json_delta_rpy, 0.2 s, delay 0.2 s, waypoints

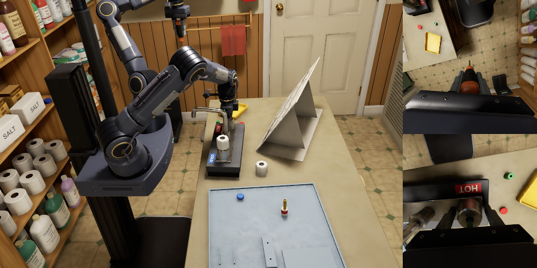R 413 144 78, 0 0 -100, 6 100 0, 68. L 189 490 381, 0 -1 -100, -94 34 -1, 29. Base. Camera 488 -1055 867, -13 81 -57, 99 10 -10

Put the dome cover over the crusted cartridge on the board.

{"right": {"position": {"x": -0.8, "y": -0.7, "z": 15.7}, "rotation": {"roll": 0.1, "pitch": -0.1, "yaw": 0.1}}, "left": {"position": {"x": 0.2, "y": 0.1, "z": 0.3}, "rotation": {"roll": 0.4, "pitch": 0.3, "yaw": 0.4}, "grip": 0.00}, "base": {"forward": -0.2, "left": 1.0, "turn_left": 0.0}}
